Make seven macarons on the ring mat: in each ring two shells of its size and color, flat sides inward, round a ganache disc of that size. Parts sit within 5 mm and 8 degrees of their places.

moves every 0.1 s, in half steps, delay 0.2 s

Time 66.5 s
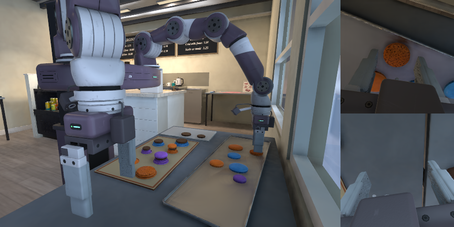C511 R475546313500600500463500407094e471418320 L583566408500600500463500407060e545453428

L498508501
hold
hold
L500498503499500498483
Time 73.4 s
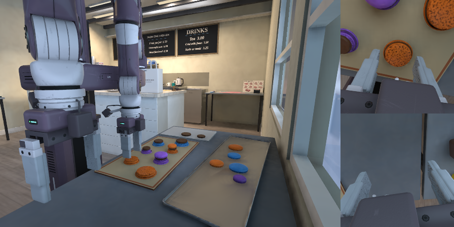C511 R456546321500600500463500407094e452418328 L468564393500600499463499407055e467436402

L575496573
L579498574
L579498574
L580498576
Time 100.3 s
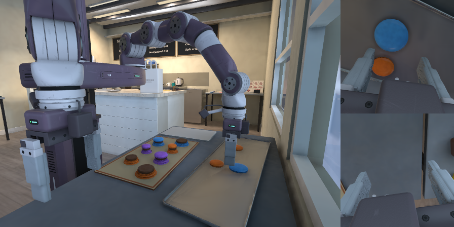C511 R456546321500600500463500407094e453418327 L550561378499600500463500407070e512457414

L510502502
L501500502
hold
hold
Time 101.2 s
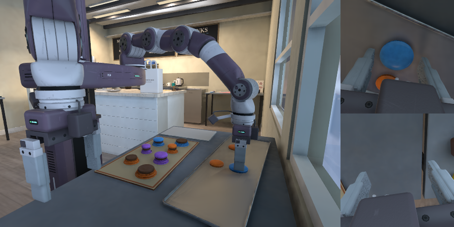C511 R456546321500600500463500407094e453418327 L555567379500600500463500407070e515468417

hold
L498498501
L497498503500500500483
hold
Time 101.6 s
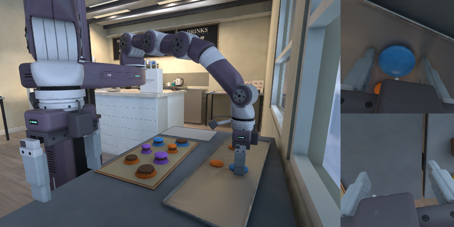C511 R456546321500600500463500407094e453418327 L556570379500600500463500407070e515471417

hold
hold
R501498504500500500466 L500494503
R512500514 L500474503
R528504526 L497452505
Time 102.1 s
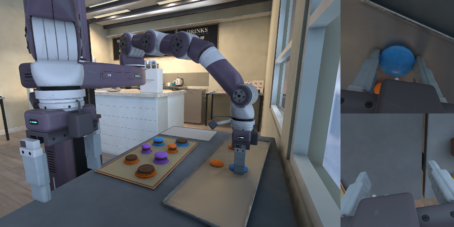C511 R456546321500600500463500407094e453418327 L555570379500600500463500407055e514471417

R548506543 L491448514
R565508555 L480460528
R575510564 L469476543
R581512570 L458488555
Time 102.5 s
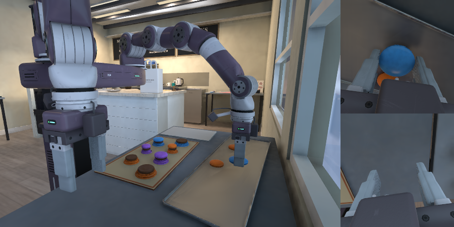C511 R462547326500600501463500407060e459419330 L555562380501600500463500407055e515461417

R582514572 L454494562
R583514570 L452496566
R583512570 L452496566
R583512570 L452498566
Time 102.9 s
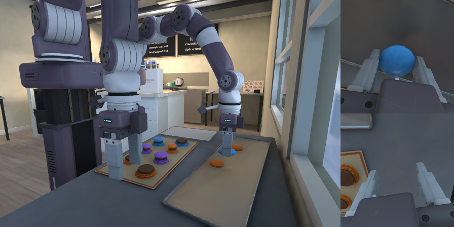C511 R478550339499600500463500407060e474422343 L547560390501600500463500407055e515448419

R582512569 L453498565
R582510566 L455498564
R584508565 L455498561
R585510569500498497500 L454498562500502500500
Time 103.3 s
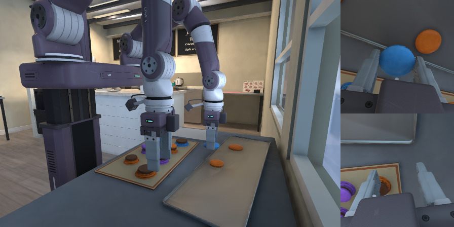C511 R493553352500600500463500407060e486426357 L539559402501600500463500407055e514439423

R585512572 L452498564
R582512572 L451498565
R583516570 L451498565
R583524570 L453498565
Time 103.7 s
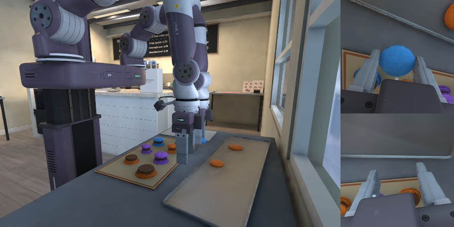C511 R512556367500600500463500407060e493431371 L529559417501600499463500407055e515435427

R579528566 L457498560
R573528558 L460498554
R554524543 L468498542
R535520531 L477498528
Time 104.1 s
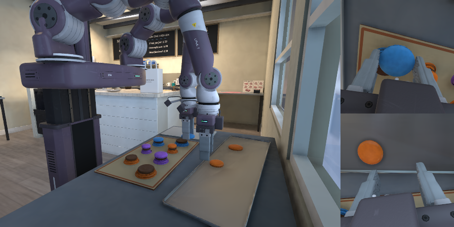C511 R530561381500600500463500407060e498441382 L519560430501600499463500407055e515433432

R519510515 L488498513
hold
L497498500
hold
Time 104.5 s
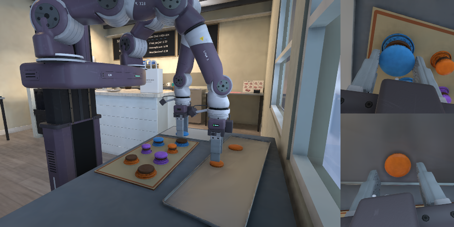C511 R538565388500600500464500407060e500449387 L515559437501600500463500407055e516433435

hold
hold
L499500498
R497500497 L497500497
hold
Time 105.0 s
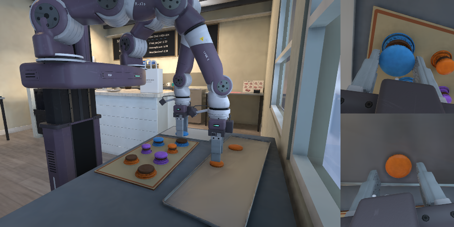C511 R538565388500600500464500407060e500449387 L515559437501600500463500407055e516433435

hold
hold
R499514498 L497514500
R499530498 L496530501
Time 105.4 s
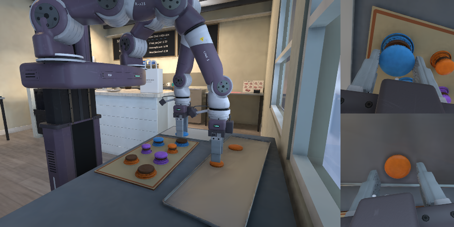C511 R538565388500600500464500407060e500449386 L514560436501600500463500407055e516433435

R499532498 L496528501
R499520498 L499518498
R497508500
R497502500
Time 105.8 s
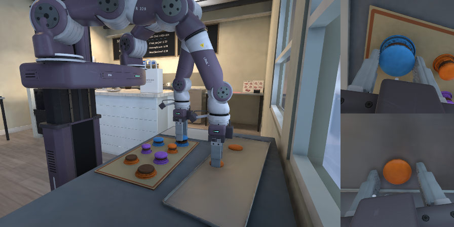C511 R538570387500600500464500407060e501454386 L514564436501600500463500407055e517438434

L497498500
hold
R497498500500500500483 L497500500500500500511
hold
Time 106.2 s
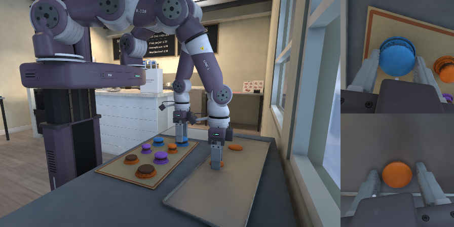C511 R538572387500600500464500407060e501455386 L514565436501600500463500407055e517439434

hold
hold
R498494501 L500494500
R497470500 L500482500
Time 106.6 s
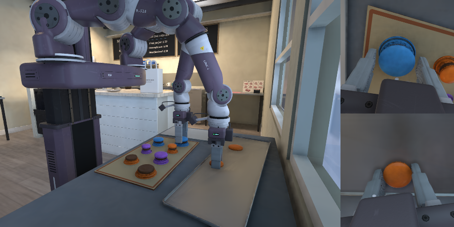C511 R538572387500600500464500407045e501455386 L514566436501600500463500407066e517439433

R494448500 L502470499
R477446501 L513470497
R456458504 L530476492500500500505
R432474507 L550486488
